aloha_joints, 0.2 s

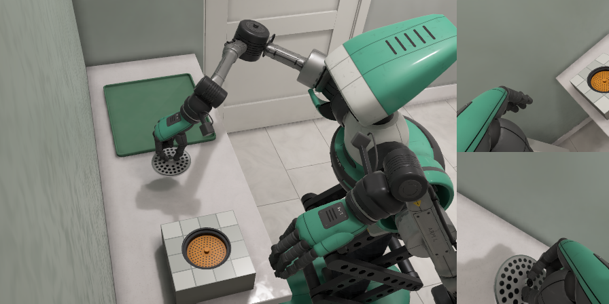R joints 121 35 -90 98 -109 83 -112, 590 -72 110, 0 0 -100, 100 -6 0, 4, tips 15 33 124, 16 59 125, 7 45 63, -10 43 56, -22 42 50. L joints 151 78 -79 99 96 -111 22, 400 397 325, 0 0 -100, -100 0 0, 96, tips 15 12 123, 21 -106 124, 4 -106 125, -13 -107 122, -28 -104 102. Torso joints 161. Base. Camera 648 807 1014, -16 -69 -71, -98 19 4
[2.630, 1.364, -1.373, 1.731, 1.671, -1.933, 0.390, 1.00, 0.015, 0.012, 0.123, 0.021, -0.106, 0.124, 0.004, -0.106, 0.125, -0.013, -0.107, 0.122, -0.028, -0.104, 0.102, 2.105, 0.602, -1.571, 1.718, -1.896, 1.455, -1.948, 0.04, 0.015, 0.033, 0.124, 0.016, 0.059, 0.125, 0.007, 0.045, 0.063, -0.010, 0.043, 0.056, -0.022, 0.042, 0.050, 0.161, 0.000, 0.000, 0.000]

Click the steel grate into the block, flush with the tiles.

[2.631, 1.365, -1.372, 1.732, 1.672, -1.933, 0.390, 1.00, 0.015, 0.012, 0.123, 0.021, -0.106, 0.124, 0.004, -0.106, 0.125, -0.013, -0.107, 0.122, -0.028, -0.104, 0.102, 2.108, 0.462, -1.558, 1.669, -1.891, 1.474, -1.901, 0.00, 0.017, 0.049, 0.119, 0.019, 0.045, 0.120, 0.006, 0.045, 0.063, -0.010, 0.044, 0.056, -0.022, 0.042, 0.050, 0.162, 0.000, 0.000, 0.000]
